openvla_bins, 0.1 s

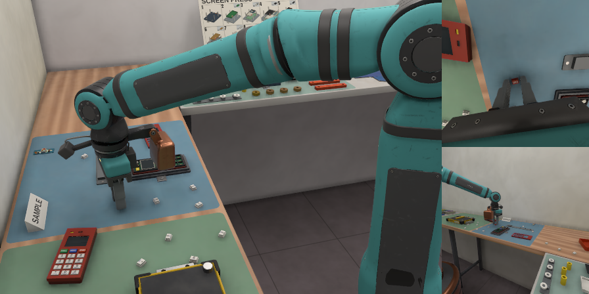R -219 112 885, 0 87 50, -43 -45 79, 22. Camera 1372, 0 -87 -49

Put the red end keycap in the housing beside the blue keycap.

128 128 128 128 128 128 21
